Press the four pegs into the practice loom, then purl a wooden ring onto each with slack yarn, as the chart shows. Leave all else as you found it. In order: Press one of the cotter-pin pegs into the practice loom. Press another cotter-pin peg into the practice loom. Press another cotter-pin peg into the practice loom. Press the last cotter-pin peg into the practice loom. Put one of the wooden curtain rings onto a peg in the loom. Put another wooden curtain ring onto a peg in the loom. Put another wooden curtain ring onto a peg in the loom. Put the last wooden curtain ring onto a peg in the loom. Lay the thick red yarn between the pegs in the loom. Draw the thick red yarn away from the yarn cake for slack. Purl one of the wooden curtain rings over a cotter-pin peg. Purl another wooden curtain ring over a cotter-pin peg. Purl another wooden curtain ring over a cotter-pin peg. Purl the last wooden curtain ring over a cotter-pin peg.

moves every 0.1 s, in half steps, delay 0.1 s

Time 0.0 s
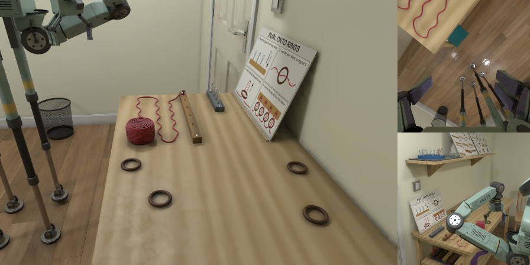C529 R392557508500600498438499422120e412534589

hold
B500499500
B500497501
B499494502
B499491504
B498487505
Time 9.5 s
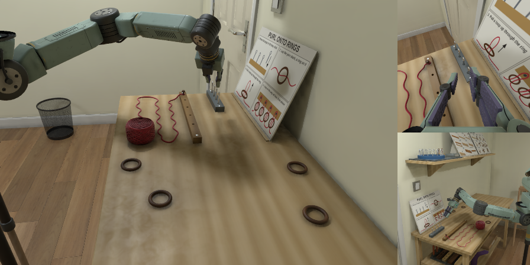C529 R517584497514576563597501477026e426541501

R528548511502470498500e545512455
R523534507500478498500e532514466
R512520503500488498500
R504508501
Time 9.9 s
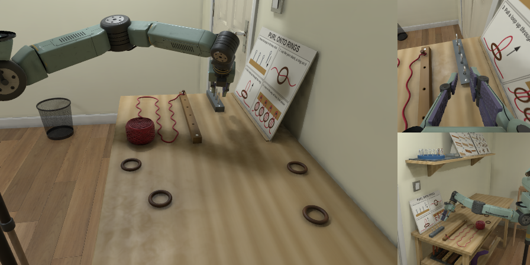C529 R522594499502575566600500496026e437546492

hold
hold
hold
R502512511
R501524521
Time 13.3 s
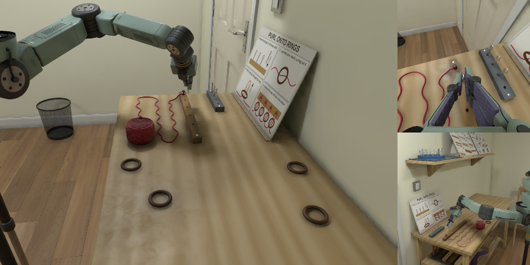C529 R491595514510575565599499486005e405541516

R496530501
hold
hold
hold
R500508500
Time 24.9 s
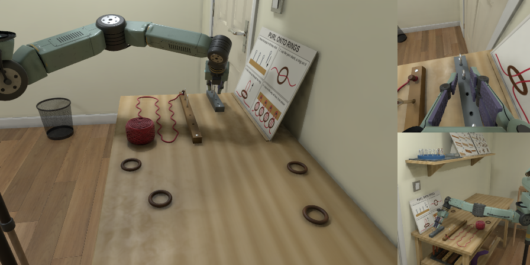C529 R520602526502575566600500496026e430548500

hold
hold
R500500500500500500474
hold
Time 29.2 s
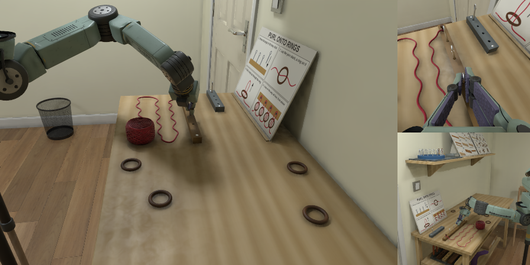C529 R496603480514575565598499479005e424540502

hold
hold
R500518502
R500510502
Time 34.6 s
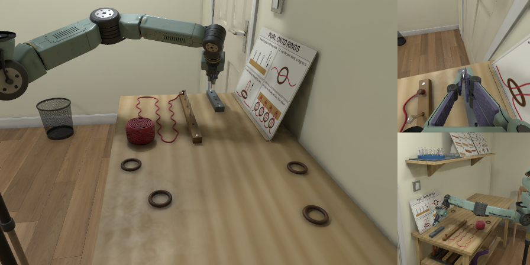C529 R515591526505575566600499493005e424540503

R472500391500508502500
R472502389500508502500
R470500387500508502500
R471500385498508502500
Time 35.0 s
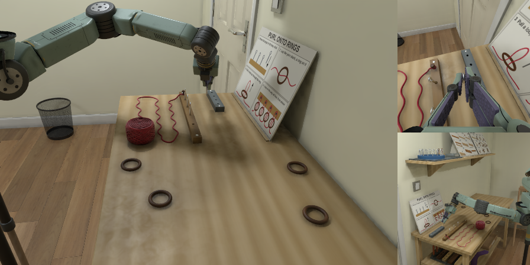C529 R510591504509574566599500486005e423537502

R472502389498508502500
R472502389500508500500
R472502389500508500500
R472502389500508502500
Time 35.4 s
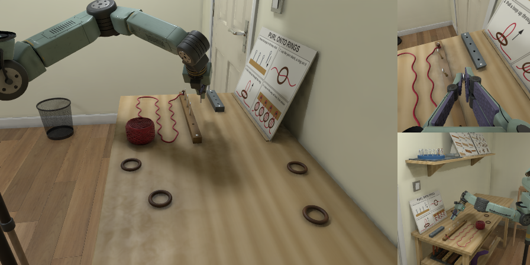C529 R504591481514574565598499480005e426535498

R474510398500508502500
R478520409500508502500
R485536441
R492542472
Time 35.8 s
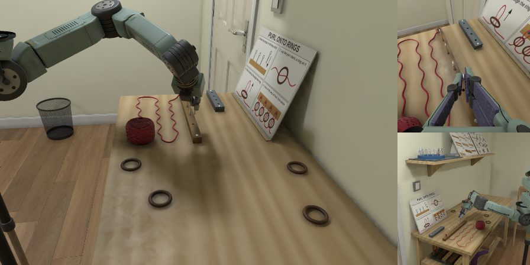C529 R499594463516574565597500475005e432536493

R498532491498500500500
hold
R500502500
R500500500
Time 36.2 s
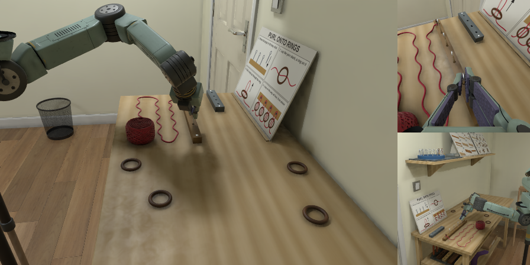C529 R499598462516575564597500475005e433538493

R500502500
R500508502
R500516502
hold
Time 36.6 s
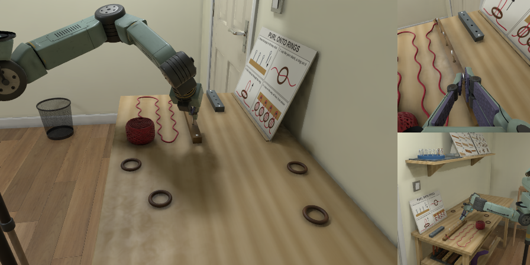C529 R499600463516575564597500475005e433539493

hold
R500500500
hold
R500502500
R500512500e503498497
R500524500e502490492
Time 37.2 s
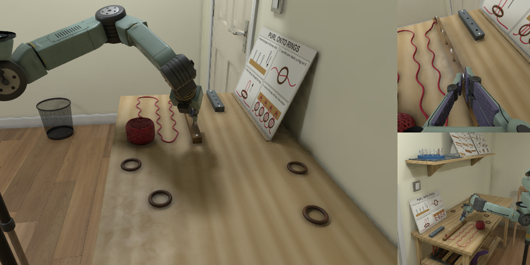C529 R499601463516575564597500475005e433539493

R500530500e504492491
R500528500
R500528502
hold
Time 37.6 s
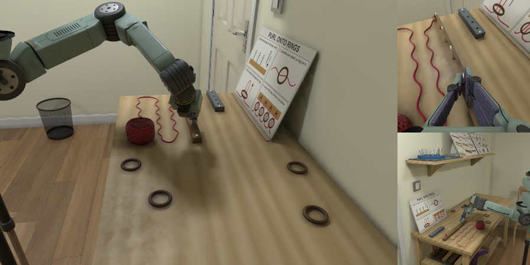C529 R499603462517574565597499476005e434537491

R502528502
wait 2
R502520502
R502512502
R500502502
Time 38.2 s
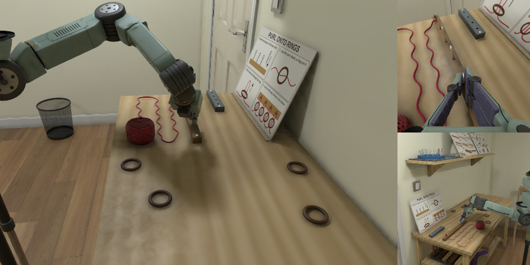C529 R499603462517574565597500476005e434537491

R500494502
hold
hold
R500496500500500500514
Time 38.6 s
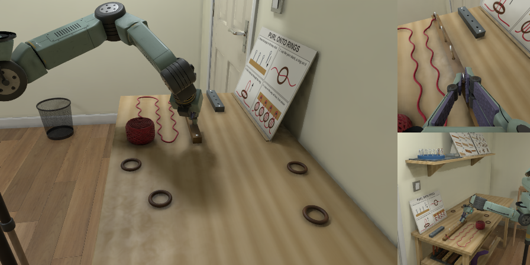C529 R499603463516575564597500475005e433537492

R500498500
R500500500
hold
hold
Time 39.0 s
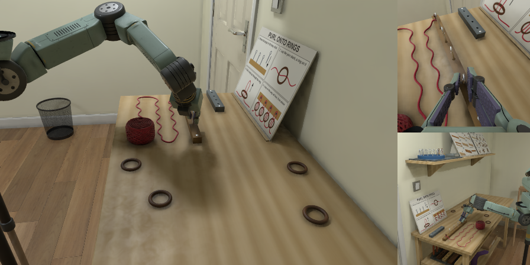C529 R499603463516575564597500475020e433537492

hold
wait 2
R495484485500500500506
R489466467500500500540
R478450442498504500540
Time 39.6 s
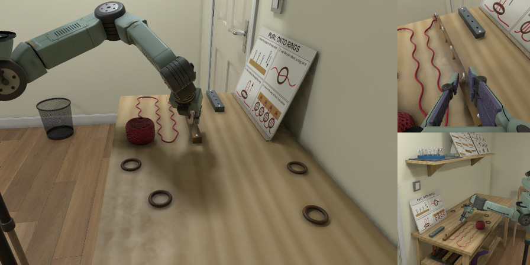C529 R498600460516575564597500475025e434535490

R465450428496510499540
R446466420494518499538
R433486417492524500500
R425498415491528502500
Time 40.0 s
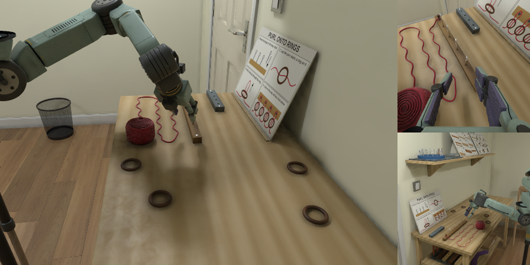C529 R488593444524577559593498464058e433530488

R426500418489528502500
R426500418489528502500
R425500415489528502500
R425500415490528500500e517504479
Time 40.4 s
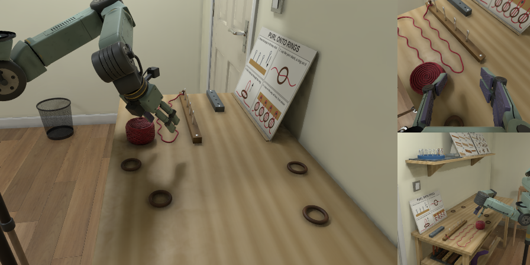C529 R473592427535581547584495446070e434529485

R428500418489528502500
R440500431489524502500
R454500449491518502500
R476502472
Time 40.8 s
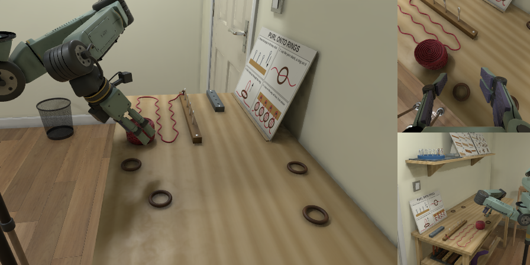C529 R460592413542583536574491433070e437529481

hold
R500502498500500500500
hold
hold
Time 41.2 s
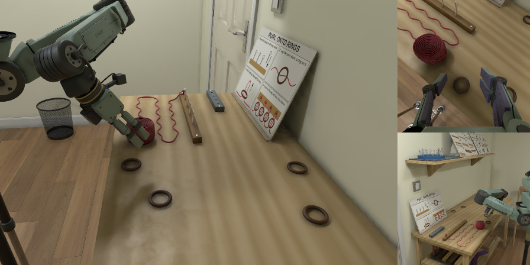C529 R459592411543584534573491432070e438529480

R500518500
R500540500
R498560500
R498566500
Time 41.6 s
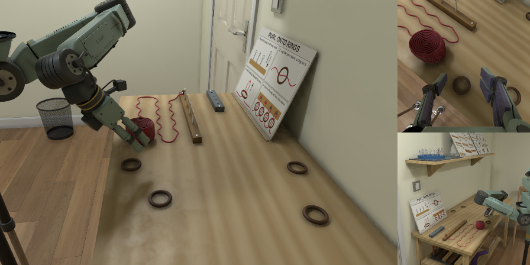C529 R459599411542584535573491433070e440532479

R498560498
R500548500
R500534500
R500524500
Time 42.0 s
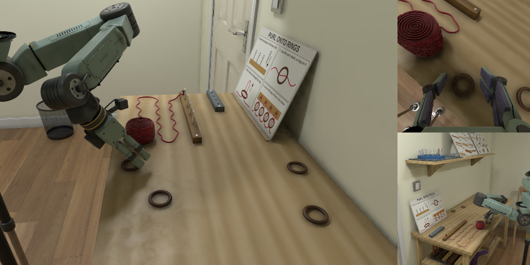C529 R459609411542584535573491432070e442535477

R500514498
R500506500
hold
R500500500500500500482
hold
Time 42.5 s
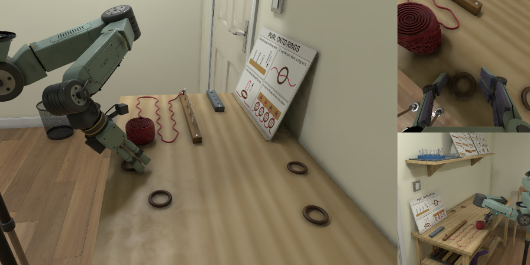C529 R459611411542584535573491432070e443537477

hold
hold
hold
hold
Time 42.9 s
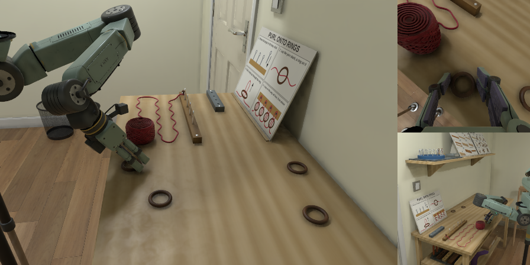C529 R459611411543584534573490432054e443537477

hold
hold
R499480504
R499454504
R503422507e477470519
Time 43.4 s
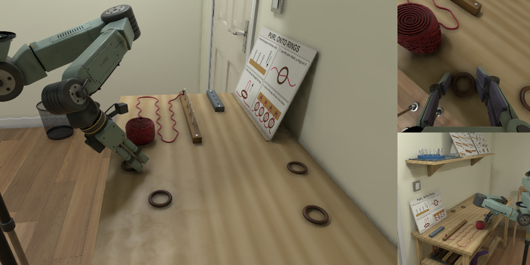C529 R459608411543584534573490432054e442535478

R507406516e467464529
R515416544e453474555
R523432571
R530462593
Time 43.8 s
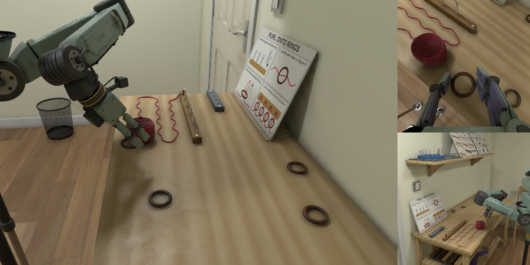C529 R461592417542584534573491432053e433530488

R534484604500500500500
R533498608
R533500606
R533500606502502500500
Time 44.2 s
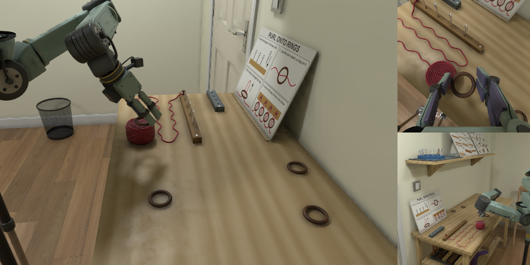C529 R467588435542584534573491432053e420533502

R534500604
R533500606
R533500606
R532500604
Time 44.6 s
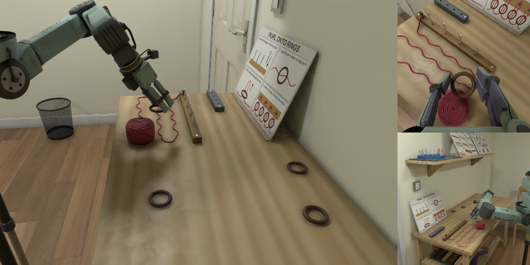C529 R474588459542584534572491431053e400540517

R533500606
R534500604
R535500606
R535500606500502498500
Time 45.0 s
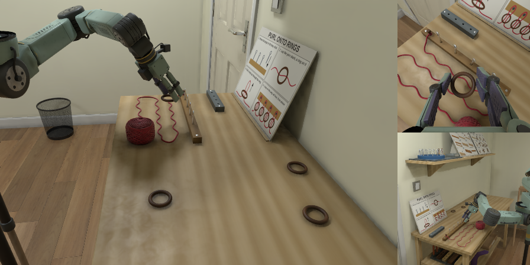C529 R481588481542584534572491431053e388544522

R534500604
R533500606
R532500604
R530506593
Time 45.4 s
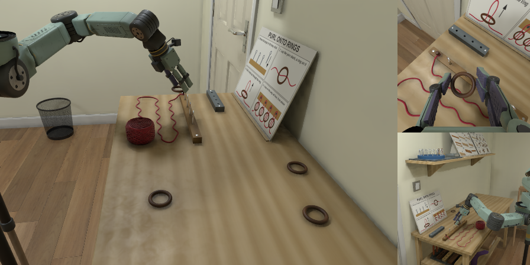C529 R488588503543584533572491431053e382549524

R525514580
R518532547
R509548516e503536505
R506560499e503538505
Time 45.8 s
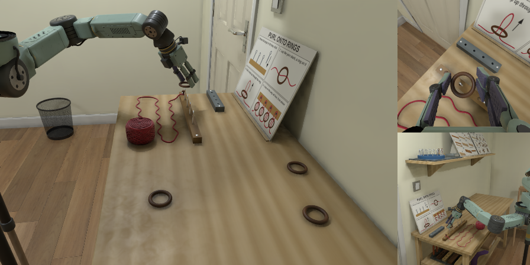C529 R492593517543584533572491431053e381554525

R507560495
R505550497
R503536497
R500520500
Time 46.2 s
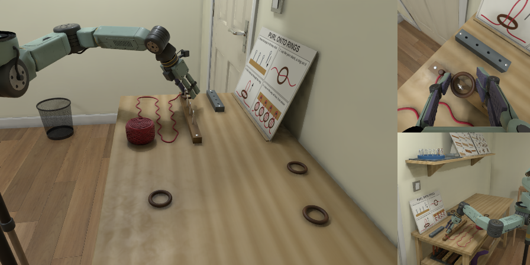C529 R494604516543584534572491431053e382559526

hold
hold
R500500500500500500510
hold
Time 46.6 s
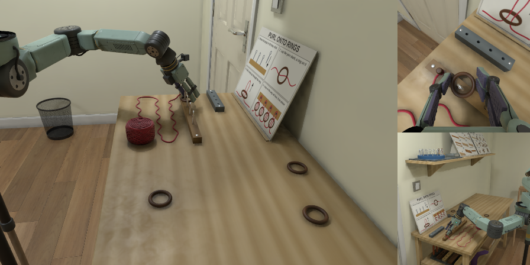C529 R494605516543584534572491431054e382560526

hold
hold
hold
hold
R500476500
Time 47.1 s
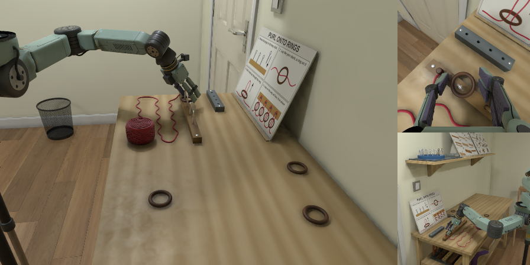C529 R494605516543584534572491431064e382559526

R500448498500500500506
R498420491
R497410477
R495438441
